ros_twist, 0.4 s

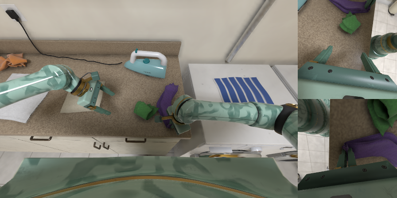R 299 -112 915, 11 5 -99, 92 36 12, 6. L 373 177 997, 0 -57 -82, -100 1 -1, 89. Base. Head 0 58. Camera 105 0 1460, 53 0 -85, 0 -100 0

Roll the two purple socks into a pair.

right_twist: {linear: {x: 0.004, y: 0.003, z: 0.018}, angular: {x: -0.05, y: 0.15, z: 0.00}}
right_gripper: {position: 0.006}
left_twist: {linear: {x: 0.000, y: 0.000, z: 0.000}, angular: {x: 0.00, y: 0.00, z: 0.00}}
left_gripper: {position: 0.089}
cmd_vel: {linear: {x: 0.000, y: 0.000}, angular: {z: 0.000}}
head: {pan: 0.00, tilt: 0.00}
